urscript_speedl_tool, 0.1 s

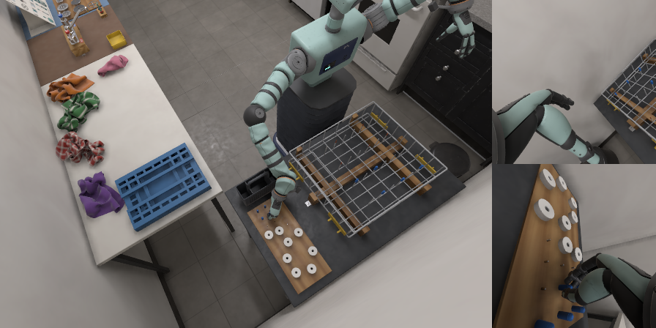R -4 1206 350, -33 94 8, -23 1 -97, 6, tips 13 29 105, 20 48 106, 6 48 106. L 642 734 784, 0 100 0, -52 0 85, 81, tips 13 10 103, 18 -89 104, 3 -90 105. Base. Camera 2101, -9 89 44, 100 10 0

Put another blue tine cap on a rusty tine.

speedl(in_tool([0.000, 0.000, 0.000, 0.00, 0.00, 0.00]), a=5) # right
rq_move(255) # right
set_thumb([0.000, 0.000, 0.000]) # right
set_index([0.000, 0.000, 0.000]) # right
set_middle([0.000, 0.000, 0.000]) # right
speedl(in_tool([0.000, 0.000, 0.000, 0.00, 0.00, 0.00]), a=5) # left
rq_move(0) # left
set_thumb([0.000, 0.000, 0.000]) # left
set_index([0.000, 0.000, 0.000]) # left
set_middle([0.000, 0.000, 0.000]) # left
set_base([0.000, 0.000, 0.00])
